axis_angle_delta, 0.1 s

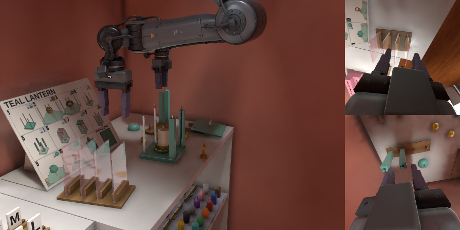R 440 -255 199, 0 0 -100, -14 99 0, 44. L 201 289 245, 0 0 -100, -96 -28 0, 56. Base. Camera -463 950 522, 55 -78 -30, -82 -57 0

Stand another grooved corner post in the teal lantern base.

right position: 0.0 0.0 -2.7
left position: 0.0 0.0 0.0
base: 0.0 0.0 0.0
